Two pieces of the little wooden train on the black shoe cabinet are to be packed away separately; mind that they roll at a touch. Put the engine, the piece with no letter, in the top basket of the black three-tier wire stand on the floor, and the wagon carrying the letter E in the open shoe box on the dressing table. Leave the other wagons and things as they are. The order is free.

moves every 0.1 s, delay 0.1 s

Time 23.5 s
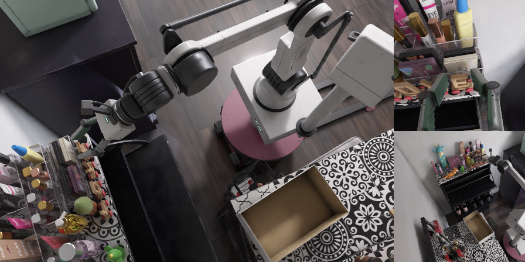C573 R427713308425557467460500592041e573711401

R500500499500500500487
hold
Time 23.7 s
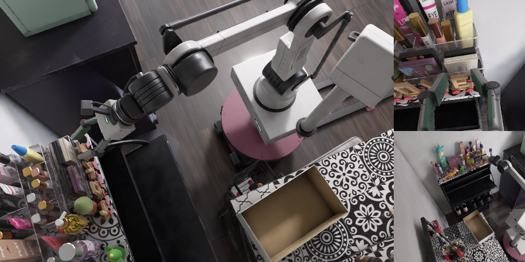C573 R427713308425557467460500592041e573711401

R500500500
hold
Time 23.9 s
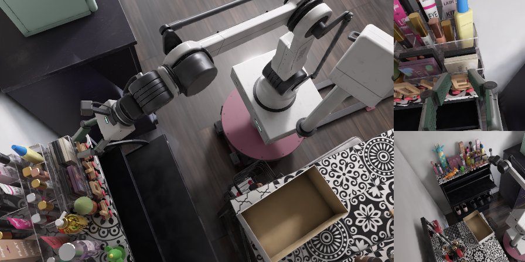C573 R427713308425557467460500592031e573711401

R500498500
R500494500
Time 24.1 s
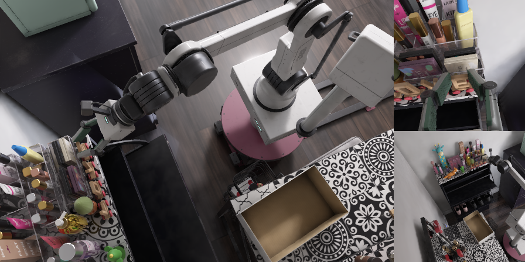C573 R427713308425557467460500592030e573711401

R500491500
R500489500
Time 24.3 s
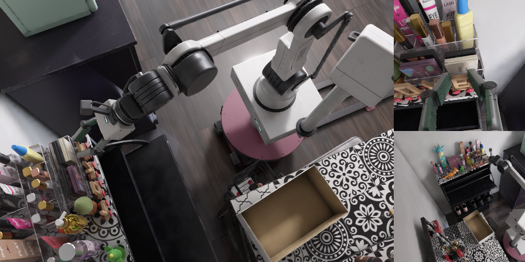C573 R427712308425557467460500592030e572711401

R500490500
hold
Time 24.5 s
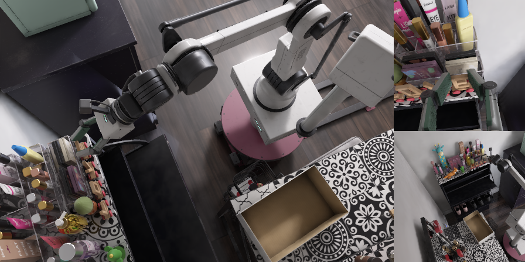C573 R427710308425558467460500592030e572711401

hold
hold
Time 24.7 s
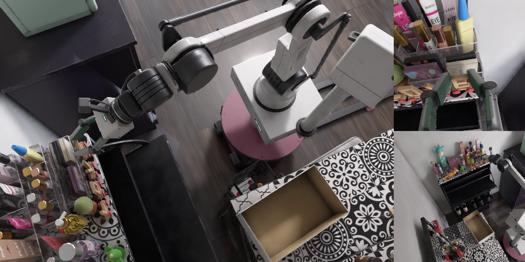C573 R427709308425558467460500592030e571711400

hold
R512499503500497501500
R524499505500494501500
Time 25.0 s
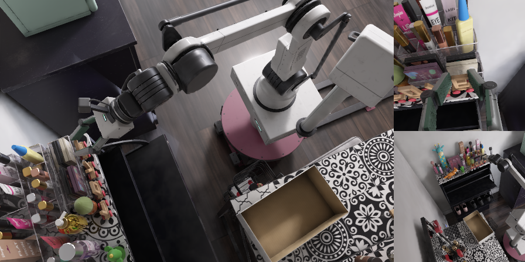C573 R427709308425557467460500592030e571711400

R543500506500490500500
R556504503500485499500
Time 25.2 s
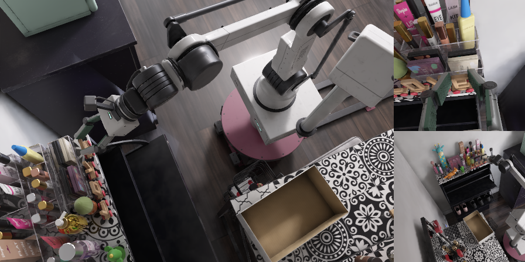C573 R432709309426557464456500590030e574711402

R567508498500481499500
R572511494500479499500
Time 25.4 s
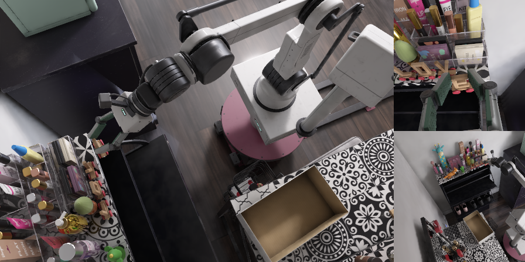C573 R441710310429557458449500586030e580710407

R573515490500477499500
R573518487500476499500
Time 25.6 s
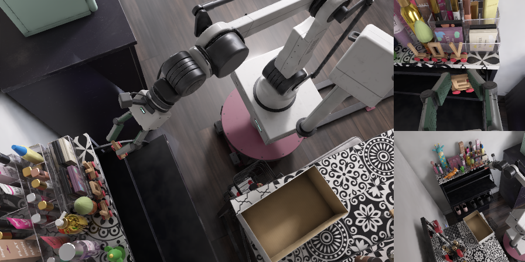C573 R453712309435557450439500579030e588710413

R572520484500476499500
R572521482501475499500
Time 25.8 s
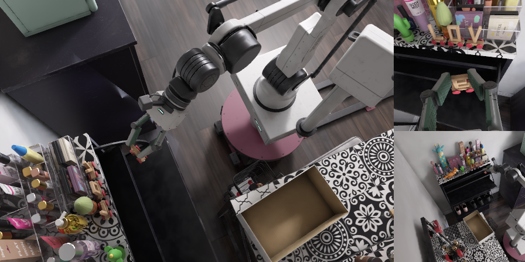C573 R465715307442558442429500571030e595711418

R571523481501475499500
R571525479501475499500
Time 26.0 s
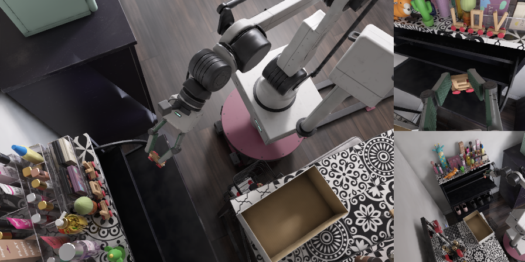C573 R476718304450558435421500561030e600712423

R571526479501475499500
R570527478501475499500
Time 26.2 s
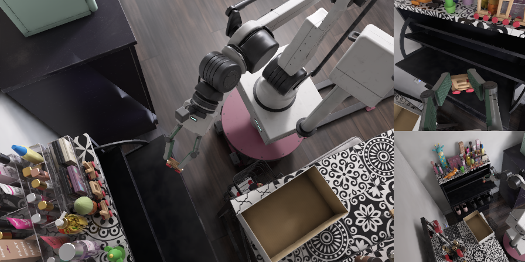C573 R488722301460558430413499549030e604713427

R569528478501475499500
R568530477501476499500
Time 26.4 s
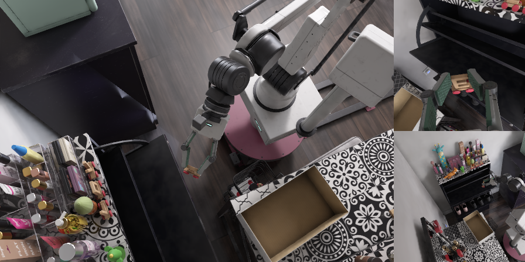C573 R499727298470559425407499537030e607714431

R567531477501476499500
R567532477501476499500
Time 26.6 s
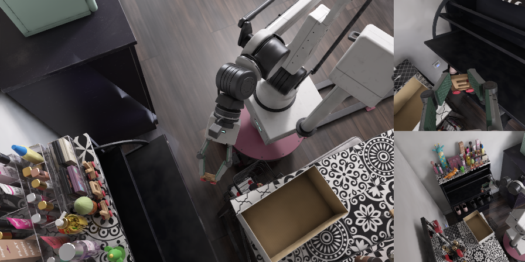C573 R510732294480559422403499525030e608715435

R566534477502477499500
R566535477502477499500
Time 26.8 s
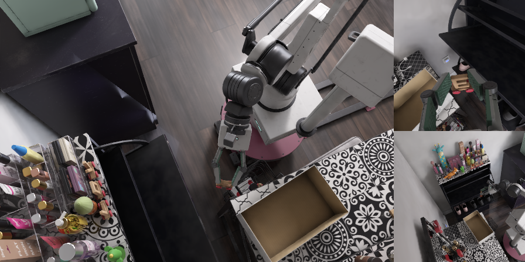C573 R521737290490560420401499512030e608716437

R564537477502478499500
R563539477502478499500
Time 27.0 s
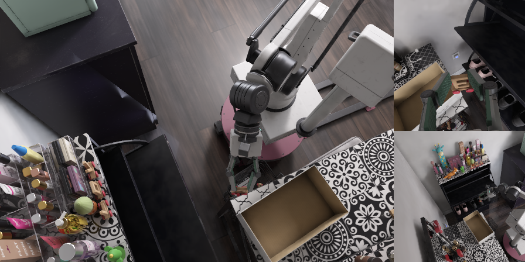C573 R532743287500561420400499500030e607716439

R561541478502479499500
R560543478502479500500
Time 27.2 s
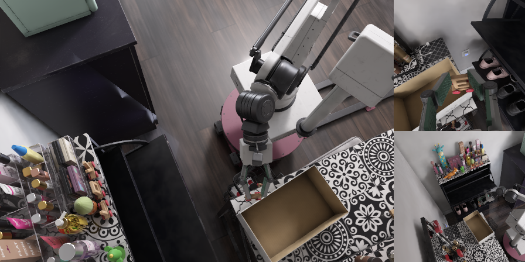C573 R542749283509561421401500488030e605716440

R558545479502481500500
R556547479502482500500
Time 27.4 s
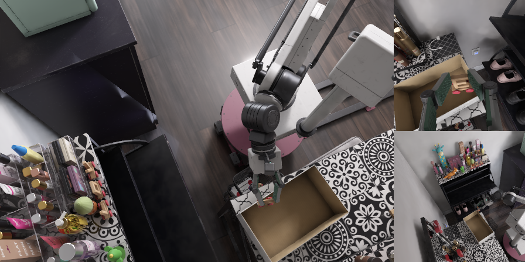C573 R551756280518562423403500477030e602715440

R553550480502483500500
R550554481502484500500
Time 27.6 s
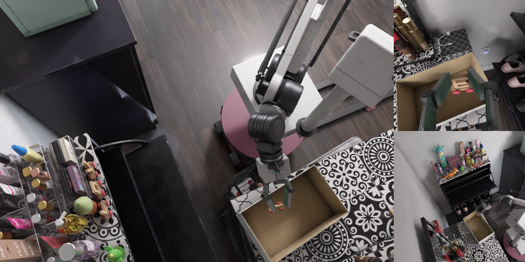C573 R561764277525562426405500468030e599715439

R546558483502486500500
R541561484502489500500
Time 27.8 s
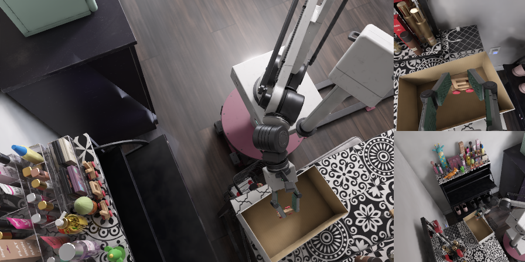C573 R569772274531563429409500459030e596713436

R534560487502491501500
R527558490502493501500
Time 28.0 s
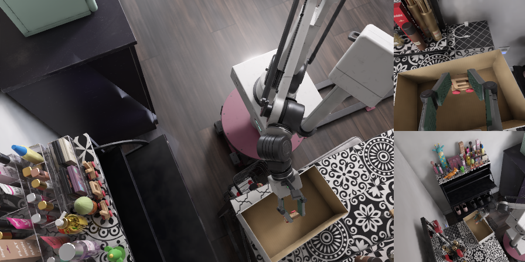C573 R575783271536564432411500454030e593712432

R519553493
R513548495
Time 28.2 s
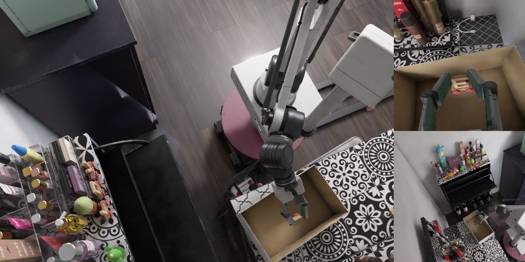C573 R580792269538564433413500450030e590711427

R509542497501498500500
R506537498
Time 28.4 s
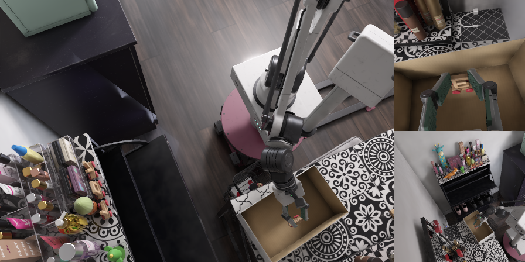C573 R582800269538565434414500450030e588711422

R503531499
R502527500
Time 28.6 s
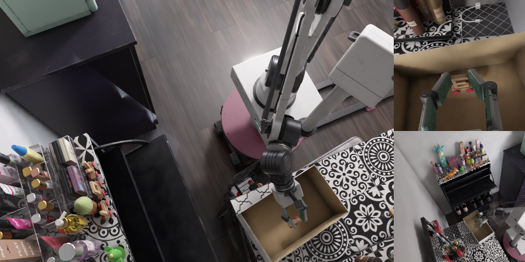C573 R583806268539565435414500449030e587710418

R501522500
R500518500
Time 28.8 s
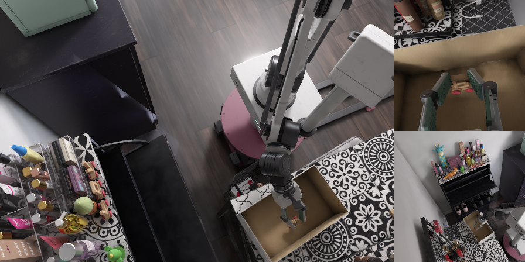C573 R583810268539565435414500449030e586710415

R500511500
hold
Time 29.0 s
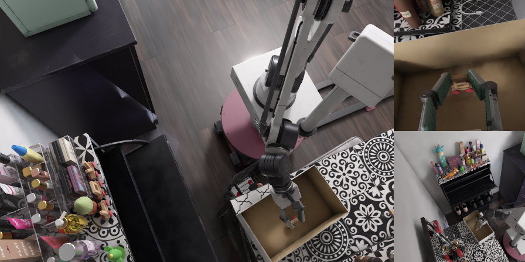C573 R583813268539565435414500449030e586710413

hold
hold
